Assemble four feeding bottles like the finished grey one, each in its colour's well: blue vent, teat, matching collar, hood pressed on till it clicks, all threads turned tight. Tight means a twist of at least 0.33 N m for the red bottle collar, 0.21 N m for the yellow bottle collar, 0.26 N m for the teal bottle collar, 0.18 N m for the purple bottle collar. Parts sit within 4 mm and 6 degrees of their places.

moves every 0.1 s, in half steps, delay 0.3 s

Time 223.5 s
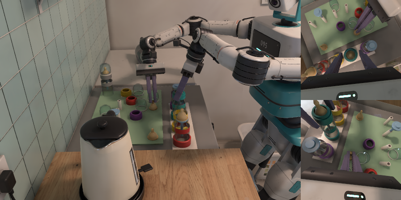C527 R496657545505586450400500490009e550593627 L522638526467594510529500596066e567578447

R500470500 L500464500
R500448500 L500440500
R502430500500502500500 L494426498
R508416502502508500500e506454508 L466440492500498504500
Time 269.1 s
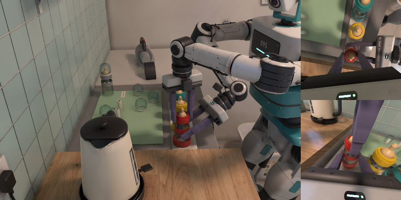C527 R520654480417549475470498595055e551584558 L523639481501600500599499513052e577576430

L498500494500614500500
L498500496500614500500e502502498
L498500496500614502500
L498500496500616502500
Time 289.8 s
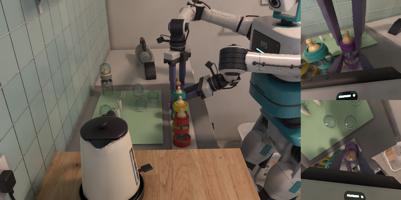C527 R524640548500600500574500568053e550571619 L520654549413546520522500597054e562582474

R498500502502532500500
hold
hold
hold
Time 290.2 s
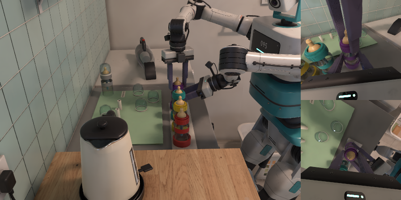C527 R524640548500600500597500524053e550570619 L520654549414546521524500597054e562582474

R500500500500506500514 L500500496500494500512
hold
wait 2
R500500500 L500500502
hold
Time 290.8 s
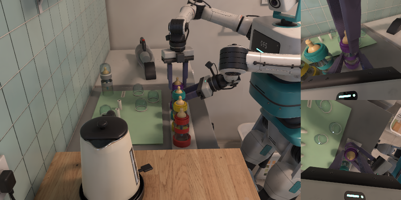C527 R524640548500600500598500522053e550570618 L520654549414546522524500597062e562582473

R500498500500496500500 L504500500500498500500e500494508
R500492500500480500500 L522498497
R500486500500458500500 L546494490
R500478500500430500500 L573492478500498500500
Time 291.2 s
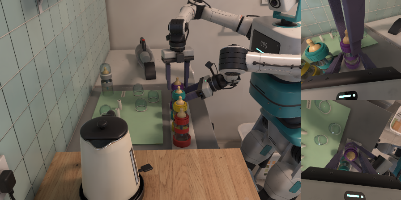C527 R524640548500600500598500521067e550570618 L520654549413546520522500597066e562582475

R500470500500408498500 L584492464500492500500e499506510
R502466500500398500500 L563496439500484500500e500506506
R502464500500394500500 L528500418500476500500e502492498
R500464500500394500500 L486502419498476500500e503474484
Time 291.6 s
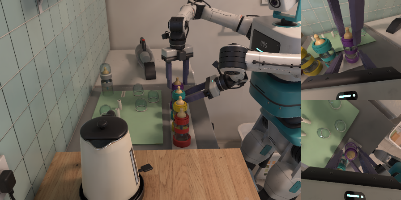C527 R524636548500600500582500558067e550570619 L532653545413546519521500598066e562582476

R498466498500394500500 L455502434498480500500e505480472
R500470492500392500500 L440504459500486500500e502486466
R499474484500392500500 L441506481500492500500e501492474
R499484476500394500500 L450504495e501494486
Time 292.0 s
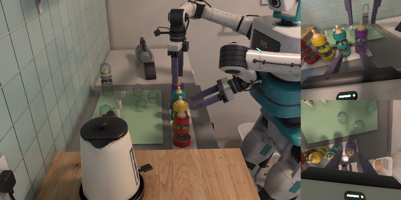C527 R524629548500600500525500597067e550569618 L537652531411546507508500600066e562580474

R500496468500394500500 L460504500
R500500464500394500500 L472502499
R500500464500394500500 L482502499
R500500466500394500500
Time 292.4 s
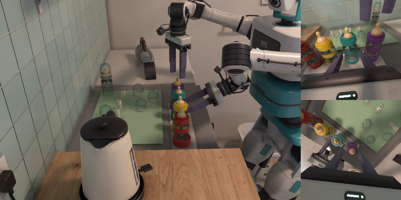C527 R524624544500600500439500579067e548570613 L524654525411546501501500600066e563578468

R500500464500394500500 L498500502
R500500464500394500500e494502466
R500500466500394500500
R500502466500392500500
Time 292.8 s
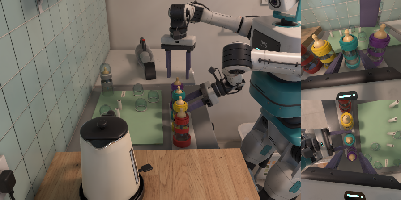C527 R524624536500600500401500510067e546573605 L520654525411546501501500600066e563578467

R500506466500392500500e498496470
R499516474498394500500e499496482
R499524484498394500500e498508492
R500534494500394498500
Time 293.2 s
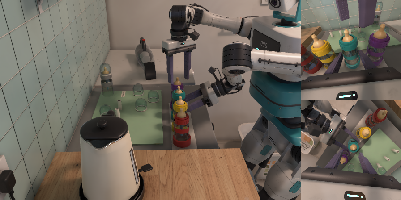C527 R524624529500600501418500443067e545573599 L520654525411546501501500600066e563578467

R500536500500394500500
R500534500500394500500
R500532500500398500500
R500530500500410500500
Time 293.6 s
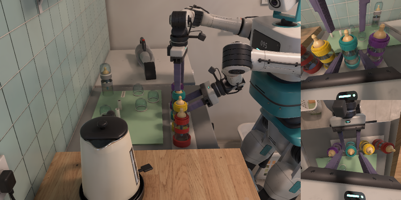C527 R524630525500600500495500400067e544577597 L520654525411546501501500600066e563578467

R500524500500426500500
R500516500500448500500
R500510500500468500500
R500506500500484500500
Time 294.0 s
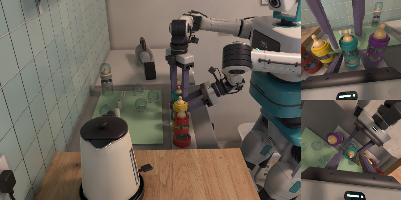C527 R524636526500600500557500418067e543581597 L520654525411546501501500600066e563578467

hold
hold
R500500500500500500477 L500500500500500500479
hold
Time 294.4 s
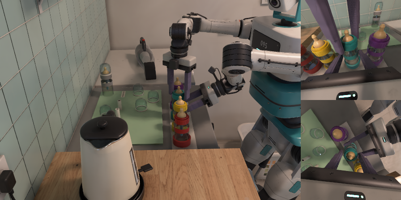C527 R524639526500600500578500437067e543582597 L520654525411546501501500600066e563578467

hold
hold
hold
hold
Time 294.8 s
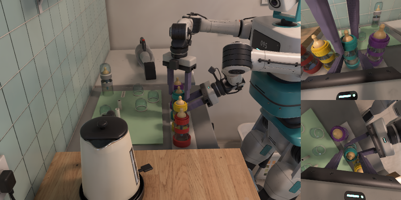C527 R524639525500600500578500437065e543582597 L520654526411546501501500600055e563578467

R502498500500502500500
R502500500500532500500
R500500500500576500500
R500500500500606500500
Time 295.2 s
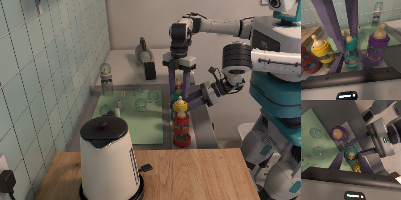C527 R524639526500600500577500437053e543582597 L520654525411545501501500600054e563578467

R500500500500614500500e502486504
R500500500500614500500
R500500500500616500500
R500500502500616500500
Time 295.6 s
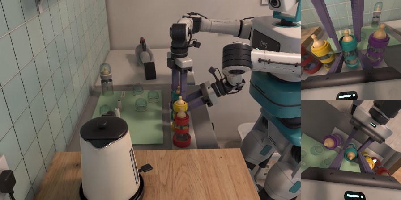C527 R524639525500600500518500402053e543581597 L520654525411546501501500600054e563578467

R500500502502614500500
R500500502502614500500
R500500502502616500500
R500500502502616500500
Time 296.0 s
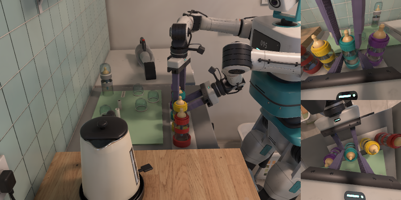C527 R524639525500600500437500423053e543579598 L520654526411546501501500600054e563578468

R500500502502616500500
R502500502500616500500
R502500502500614500500
R502500502502614500500e504482498
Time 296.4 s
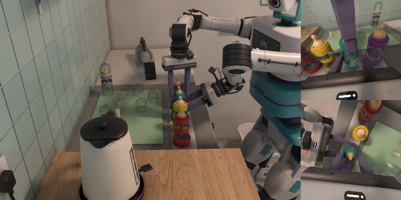C527 R524639525500600500400500499053e544578597 L520654526411546501501500600054e563578467

R502500502502616498500
R502500502500616498500
R502500502500614498500
R504500500502614498500
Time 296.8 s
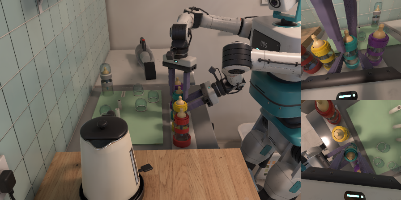C527 R523639525499600500427500569053e544576598 L520654526411545501501500600054e563578468

R504500500502616498500
R504500500500614500500
R504500500500614500500
R504500500500616498500
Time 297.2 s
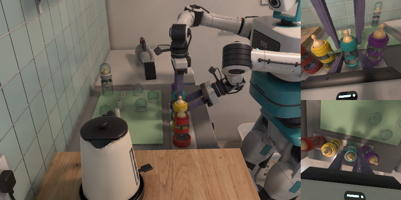C527 R523640526500600500517500599053e545573597 L520654526411546501501500600054e563578467

R502500498500614498511e506480496
R502500498500584500500
R502500498500538500500
hold
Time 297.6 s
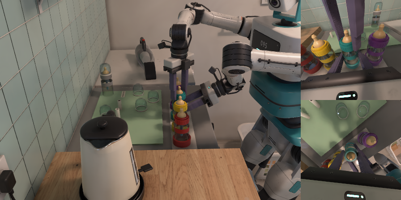C527 R523640526500600500580500559053e545571598 L520654526411545501501500600054e563578468

hold
hold
hold
R500500500500470500500
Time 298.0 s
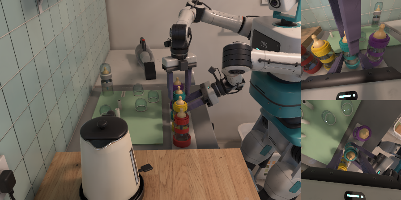C527 R524640525500600500594500535064e546568597 L520654525411546501501500600054e563578467

R500500500500424500500
R500500500500396498500
R500500500500388500500
R500500500500388500500
R500500500500388500500
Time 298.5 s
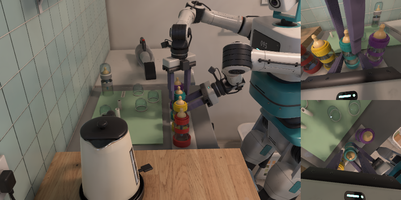C527 R524640525500600500574500567064e545571597 L520654525411546501501500600054e563578467

R500500500500388500500
R500500500500388500500
R500500500500388500500
R500500500500388498500
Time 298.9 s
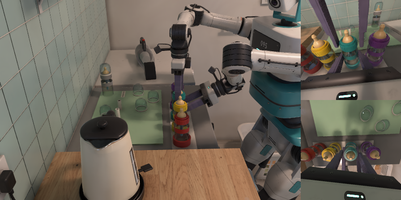C527 R524640526500600501498499600064e544574597 L520654525411546501501500600054e563578467

R500500500500388498500
R500500500500388500500
R500500500500386500500e500502504
R500500500500388500500
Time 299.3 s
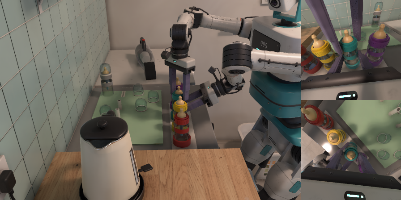C527 R524640526500600501431500572064e544576597 L520654525411546501501500600054e563578467

R500500500500388500500
R500502500500388498500
R498500500500388498500
R500500500500388500500
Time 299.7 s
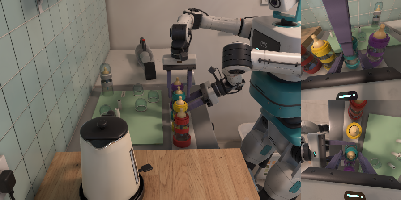C527 R524639526500600501401500484064e544578598 L520654525411546501501500600054e563578467

R500500500500388500500
R500500500500388500480
R500500498500416500500
R500500500500462500500
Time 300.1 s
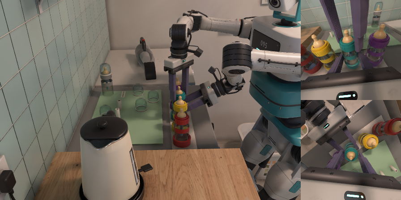C527 R524640526500600500447500415064e543580598 L520654525411546501501500600054e563578467

hold
hold
hold
hold
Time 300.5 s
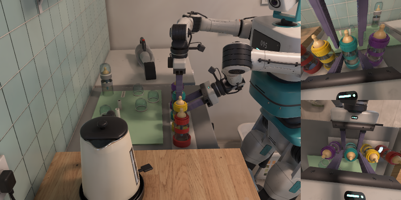C527 R524640525500600500493500400053e543581598 L520654526411546501501500600054e563578467

R500500500500530500500
R500500500502578500500
R500500500502606500500
R500500502500614500500e502486502
R500500502500616500500
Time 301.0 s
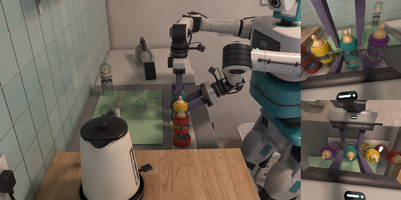C527 R524640525500600500476500403053e543581597 L520654526411546501501500600054e563578467

R500500502500616500500
R500500502502614500500
R502500502502614500500
R502500502500616500500
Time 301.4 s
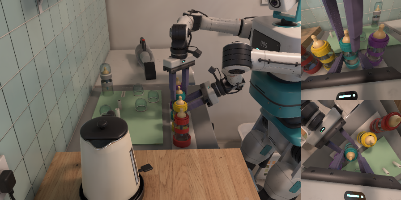C527 R524640525500600500411500455053e543579598 L520654526411546501501500600054e563578468

R502500502500616500500
R502500502502614500500
R502500502502614500500
R502500502500616500500e504480500
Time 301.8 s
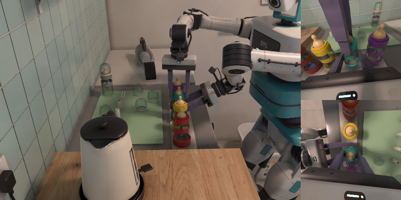C527 R524640525500600500408500540053e544577598 L520654526411545501501500600054e563578468

R502500502500616500500
R502500500500614500500
R502500500500614498500
R504500500500612498500
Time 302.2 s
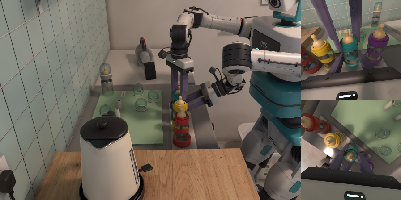C527 R523640526499600500472500596053e544574598 L520654526411545501501500600054e563578468

R504500500500606500500
R504500500500594500500
R502500498500582498500
R502500498500566498500
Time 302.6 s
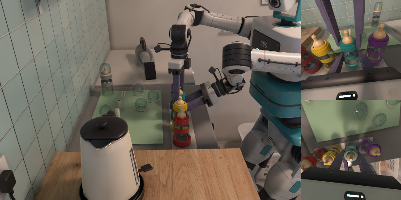C527 R523640526500600500554500584053e545572598 L520654526411545501501500600054e563578468

R502500498500550500500
R502500498500532500500
hold
hold
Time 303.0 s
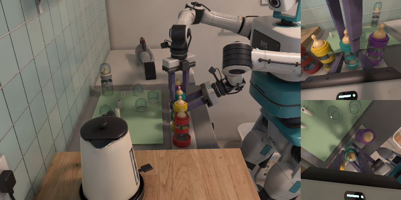C527 R523640526500600500590500543053e545570597 L520654526411546502502500600054e563578467

R502500500500504498500
R502500500500518498500
R502500498500530500500
R502500498500526500500
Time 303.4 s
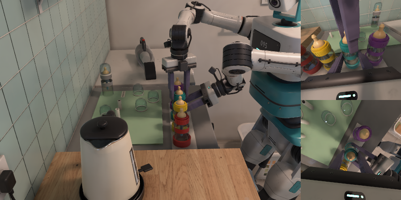C527 R523640526500600500594500535053e546570597 L520654526411545502502500600054e563578467

hold
hold
R500500498500508498514 L502500498500494500512
hold
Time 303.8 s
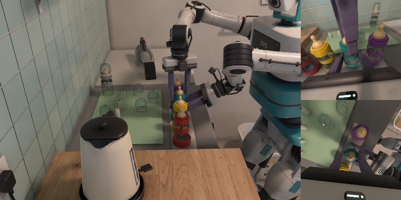C527 R524640526499600501597500524053e546569597 L520654526411546504504500600054e563577466

hold
L502500498498492500500
L500500500
hold
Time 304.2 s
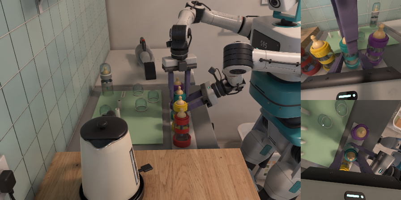C527 R524640526500600501597500523053e546569597 L520654526411546504504499600060e563577466

R500496500500498500500 L504500500
R500478500500480500500 L522498499
R500452502500456500500 L544490502500502500500
R499424512500428500500 L556464505500506496500e506470498
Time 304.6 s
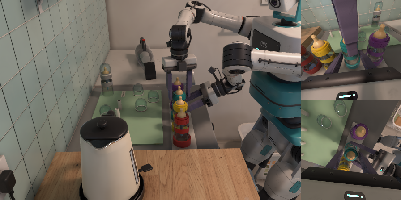C527 R524640525500600501598500521067e546569597 L520654525411546501501500600066e563578467

R495410526500406500500 L552436507499512490500e517440475
R491426563500394500500 L523412511497520484500e533416436
R487452599500390500500 L487402517497526478500e549410405
R484470615500390500500 L453418524495536472500e559428397
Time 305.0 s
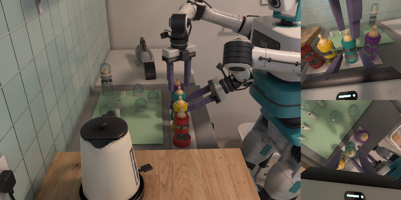C527 R523625528500600500575500567067e547565599 L531646526413549505506500600066e564572466

R480482615500392504500 L431446527492542468500
R469512602501400516500 L415490526490544468500
R462544586495412526500 L405528525491542472500
R459570564492432530500 L405546523491538476500
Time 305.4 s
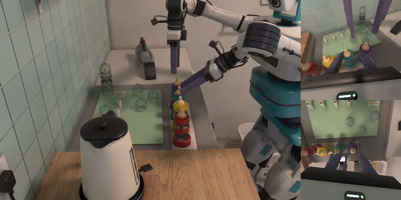C527 R521617548499600500511501599067e550565613 L525631530425563520527501596066e573558450

R460580542486452533500 L411548519489536479500
R463582530484468533500 L417546514485534481500
R465576526483484529500e556546569 L423544512485530483500
R471562521485494523500 L438538511487526487500
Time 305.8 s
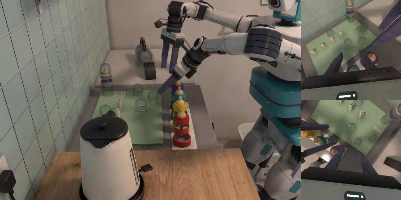C527 R511630566478597487450500587067e560579640 L504637536451580534557500582066e571563449

R481542515489498517500 L458528506492518490500
R490524508493500510500 L476516503496510496500
hold
hold
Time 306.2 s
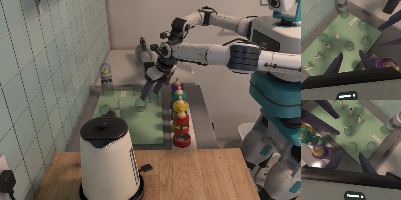C527 R506643571464590476443500582067e568586650 L491644538466588535571500570066e565574458

hold
hold
R483506489 L487506515
R465514478500502500500 L471514529
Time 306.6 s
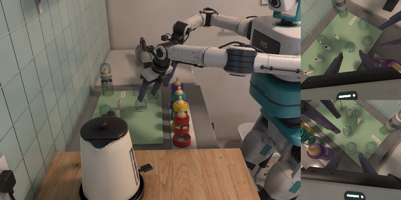C527 R505645571461588474443500582067e571588653 L489645539468588535573500568066e564578462

R456530470 L464532538
R459542472 L466544536
R473550483 L479550523
R492550494 L492548508
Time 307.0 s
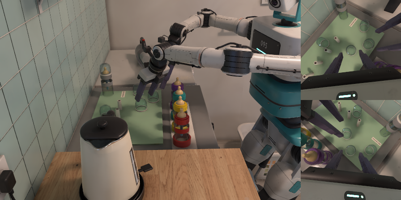C527 R499648567461588474444500583067e566589648 L484649544468588534573500568066e562582471

R500538498 L498538500
R502526500 L500526500
L500512500
R500504500
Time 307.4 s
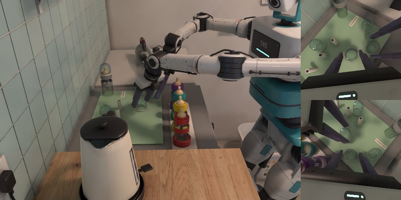C527 R495659565461588474444500583067e563593645 L481659547468588535573500568066e562589477

R500500500 L500500500
R500500500500500500473 L500500500500500500473
hold
hold
hold
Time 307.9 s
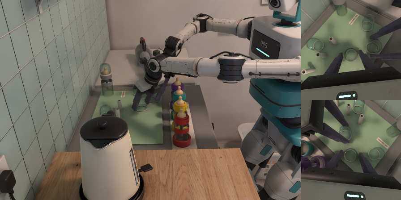C527 R495660565461588474444500583067e563594645 L481660547468588534573500568066e562590477

hold
hold
R500498500 L500498500
R500486500 L500484498
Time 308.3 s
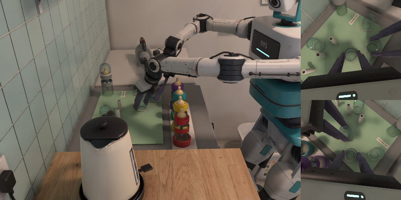C527 R495660565461588474444500583051e563594645 L482660547468588535573500568049e562590477

R500470500 L504468494
R502450500 L511450481500496500500
R504434496e500470498 L520440465500494500500
R511420483e494460490 L535442440500492498500
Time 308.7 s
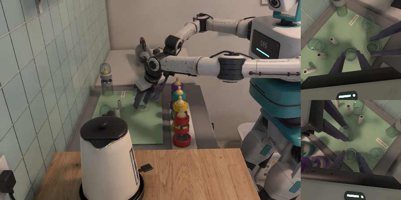C527 R495657565461588474444500583048e563593645 L482657546468588535573500568048e562588476

R520416467500502498500 L548448421500490498500
R533426448500506498500 L554452415500488498500
R543440434500506500500 L554454413500488498500e540442410
R548450427502506500500 L554456413500488498500e546448416
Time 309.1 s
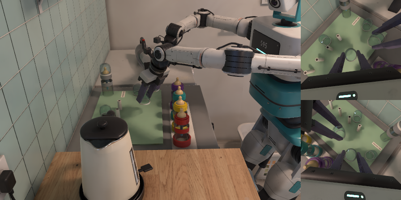C527 R498641561461588474445500583048e562586644 L489645534465588532568500573048e564576459

R550454425500508500500 L554454413500488498500
R550456423500508500500 L554456413498488496500
R550456423500506500500 L554456413498488496500
R550456423500506500500 L554456413500488498500
